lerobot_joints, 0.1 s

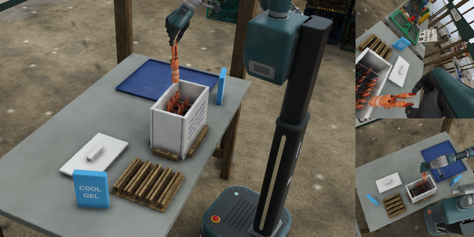R joints 112 21 -90 117 92 -52 6, 393 154 427, 28 0 -96, -1 100 0, 16, tips 15 26 124, 16 69 125, 7 45 63, -10 42 56, -22 42 51. Torso joints 732. Base. Camera -420 1316 1063, 45 -68 -58, -81 -58 4
{"j1.pos": 112.2, "j2.pos": 21.3, "j3.pos": -90.3, "j4.pos": 116.8, "j5.pos": 92.1, "j6.pos": -52.2, "j7.pos": 6.3, "grip.pos": 17, "thumb_x.pos": 15.1, "thumb_y.pos": 25.7, "thumb_z.pos": 124.2, "index_x.pos": 15.8, "index_y.pos": 68.6, "index_z.pos": 125.1, "middle_x.pos": 6.8, "middle_y.pos": 44.9, "middle_z.pos": 62.7, "ring_x.pos": -10.5, "ring_y.pos": 42.5, "ring_z.pos": 55.7, "little_x.pos": -22.2, "little_y.pos": 42.0, "little_z.pos": 50.7, "t1.pos": 732.0, "forward.pos": 0.0, "left.pos": 0.0, "turn_left.pos": 0.0}

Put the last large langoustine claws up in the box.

{"j1.pos": 111.1, "j2.pos": 13.3, "j3.pos": -88.9, "j4.pos": 113.3, "j5.pos": 93.6, "j6.pos": -50.8, "j7.pos": 2.6, "grip.pos": 1, "thumb_x.pos": 15.9, "thumb_y.pos": 36.9, "thumb_z.pos": 122.1, "index_x.pos": 17.0, "index_y.pos": 58.0, "index_z.pos": 122.4, "middle_x.pos": 6.8, "middle_y.pos": 45.0, "middle_z.pos": 62.6, "ring_x.pos": -10.7, "ring_y.pos": 42.7, "ring_z.pos": 55.6, "little_x.pos": -21.7, "little_y.pos": 41.5, "little_z.pos": 51.0, "t1.pos": 731.6, "forward.pos": 0.1, "left.pos": -0.1, "turn_left.pos": 0.0}
